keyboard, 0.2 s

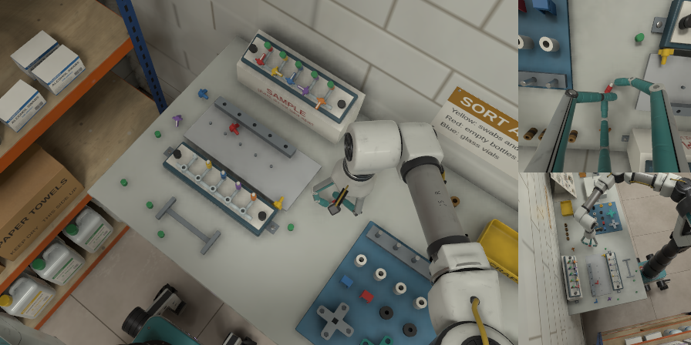R 181 970 327, -1 100 -1, -46 0 89, 40, tips 0 21 185, 25 14 199, -25 14 199. Base. Camera 1006, 0 92 38, 100 0 0

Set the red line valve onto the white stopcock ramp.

> r6 w1 i2 q9 l4 x13 thumb 0 -42 14 index -7 -4 0 middle 6 -4 0
